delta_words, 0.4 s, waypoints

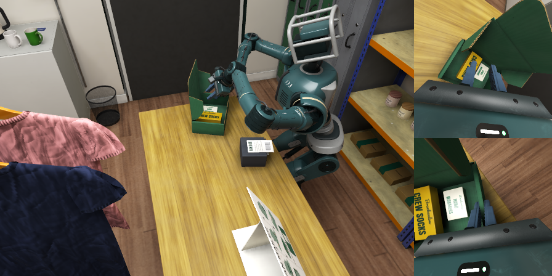R 32 1023 1368, -54 84 8, 15 0 99, 9. L -5 869 1178, -56 78 28, -16 -43 89, 30. Base. Camera 1884, -1 70 71, 100 2 0

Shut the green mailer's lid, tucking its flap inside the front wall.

R right 0 tipaway 0 close 2 L left 16 up 66 away 41 tipaway 15 ccw 20 B500500500
